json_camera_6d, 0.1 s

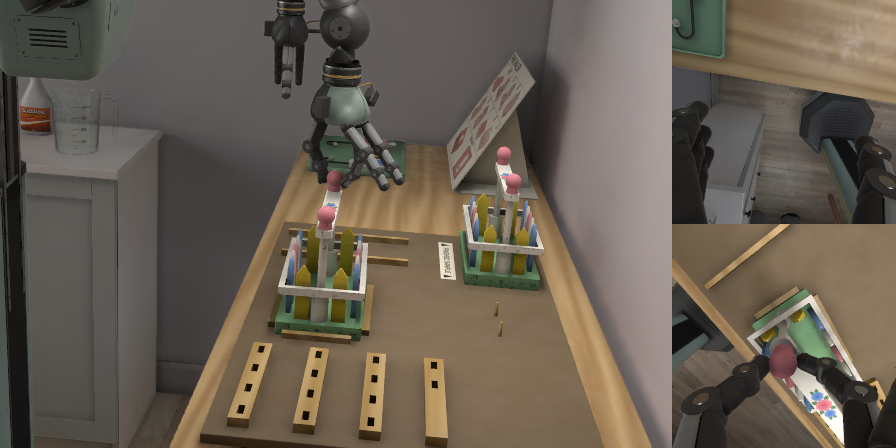R -2 -77 1563, -7 95 32, 84 22 -50, 22, tips 0 -21 146, 23 102 129, 0 19 147, -23 102 129. L -104 -298 2117, -6 94 32, 2 33 -95, 126, tips 0 76 145, 23 -74 147, 0 -74 147, -23 -74 147. Base. Camera 631, 7 -95 -32
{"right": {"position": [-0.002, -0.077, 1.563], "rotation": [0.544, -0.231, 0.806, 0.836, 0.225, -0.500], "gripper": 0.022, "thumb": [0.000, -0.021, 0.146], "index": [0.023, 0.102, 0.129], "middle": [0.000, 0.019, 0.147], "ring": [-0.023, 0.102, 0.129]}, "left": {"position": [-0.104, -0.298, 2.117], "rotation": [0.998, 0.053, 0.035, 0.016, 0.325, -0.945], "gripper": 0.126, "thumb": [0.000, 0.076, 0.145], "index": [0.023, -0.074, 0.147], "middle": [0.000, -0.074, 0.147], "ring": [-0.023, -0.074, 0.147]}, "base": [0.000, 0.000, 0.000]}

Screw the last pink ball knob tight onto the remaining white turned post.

{"right": {"position": [-0.002, -0.076, 1.563], "rotation": [0.688, -0.185, 0.702, 0.723, 0.264, -0.638], "gripper": 0.006, "thumb": [0.000, -0.011, 0.142], "index": [0.023, 0.100, 0.131], "middle": [0.000, 0.005, 0.142], "ring": [-0.023, 0.100, 0.131]}, "left": {"position": [-0.104, -0.298, 2.116], "rotation": [0.998, 0.053, 0.035, 0.015, 0.327, -0.945], "gripper": 0.126, "thumb": [0.000, 0.076, 0.145], "index": [0.023, -0.074, 0.147], "middle": [0.000, -0.074, 0.147], "ring": [-0.023, -0.074, 0.147]}, "base": [0.000, 0.000, 0.000]}
